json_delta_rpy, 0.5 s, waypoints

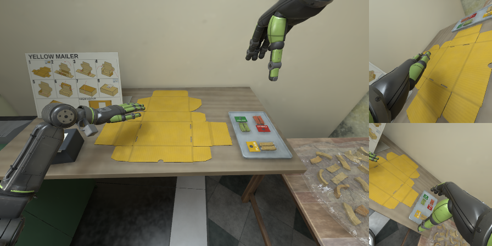R 451 -197 1223, 0 0 -100, 100 0 0, 96, tips 15 -12 123, 21 106 124, 4 106 125, -13 107 122, -28 104 102. L 566 195 938, 21 -22 -95, -72 63 -31, 29, tips 55 -104 74, 26 -143 97, 4 -153 102, -18 -145 97, -39 -121 88. Base. Head -3 41. Camera 107 -5 1355, 75 -4 -66, -5 -100 0

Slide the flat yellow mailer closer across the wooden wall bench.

{"right": {"position": {"x": -0.1, "y": 0.2, "z": -0.1}}, "left": {"position": {"x": 0.1, "y": 15.5, "z": -39.8}, "rotation": {"roll": -0.2, "pitch": -1.8, "yaw": 0.9}, "thumb": {"thumb_x": 0.1, "thumb_y": -0.3, "thumb_z": 0.2}, "index": {"index_x": -0.1, "index_y": 0.3, "index_z": 0.3}, "middle": {"middle_x": 0.1, "middle_y": 0.0, "middle_z": 0.0}, "ring": {"ring_x": -0.1, "ring_y": 0.3, "ring_z": 0.1}, "little": {"little_x": 0.1, "little_y": -1.7, "little_z": -2.8}}, "base": {"forward": -0.2, "left": 0.2, "turn_left": 0.0}, "head": {"pan": 0.1, "tilt": -0.2}}
